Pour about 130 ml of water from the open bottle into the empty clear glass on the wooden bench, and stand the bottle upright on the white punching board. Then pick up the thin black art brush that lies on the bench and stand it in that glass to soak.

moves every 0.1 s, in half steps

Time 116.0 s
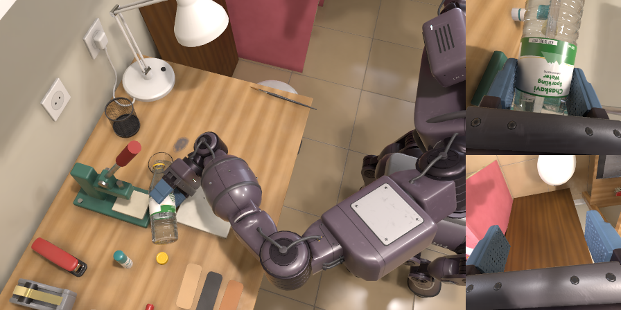C562 R573685512501600500469500405094e656653531 L455735337432526431469405494059e527703293

hold
hold
hold
hold
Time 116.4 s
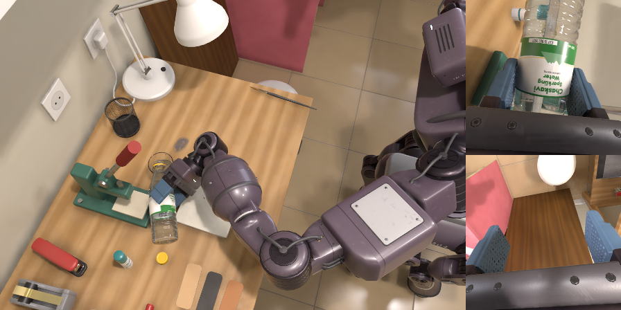C562 R573685512501600500469500405094e656653531 L455735337432526431469405494059e527703293

hold
hold
hold
L500500500503500500500e500494500
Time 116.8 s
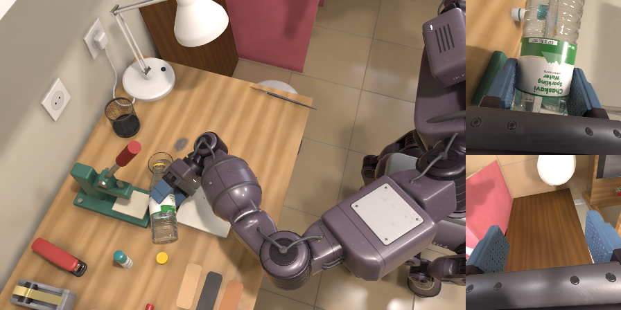C562 R573685512501600500469500405094e656653531 L455735337432526431469405494059e527703293

L500504500506500501500e502496499
L502510499512500503500e504502495
L502516499518500504500e504508492
L500520500524500505500e506508488
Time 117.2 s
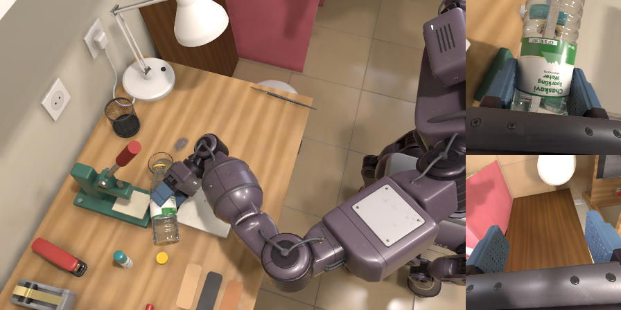C562 R573685512501600500469500405094e656652531 L455738336432532434471406484059e528703292

L500516503524500505500
L501508502515500504500
hold
hold
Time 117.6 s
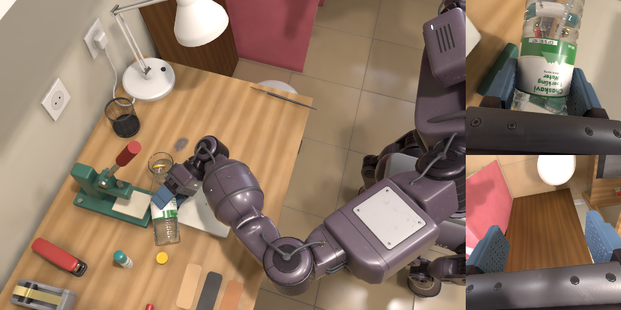C562 R573685512500600500469500405094e656653531 L455739337431537438473407475059e529704291

hold
hold
hold
hold
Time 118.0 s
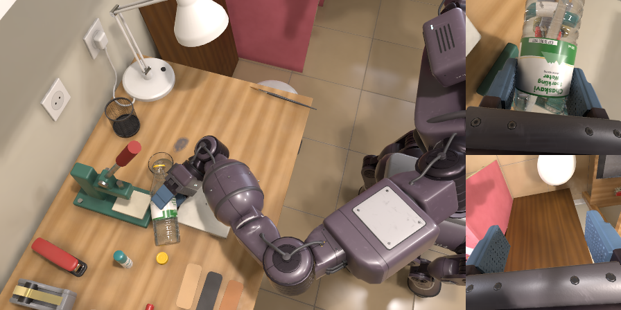C562 R573685512500600500469500405094e656653531 L455739337431537438473407475059e528704291

hold
hold
hold
hold
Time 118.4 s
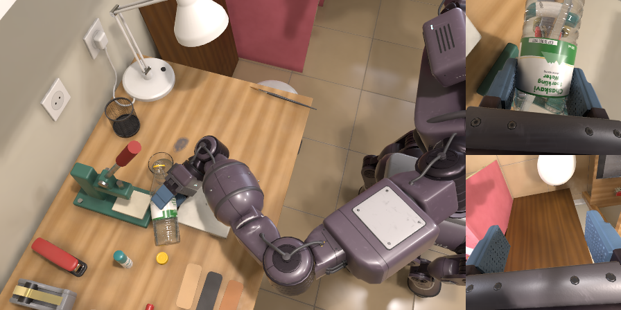C562 R573685512500600500469500405094e656653531 L455739337431537438473407475059e529704291

hold
hold
hold
hold
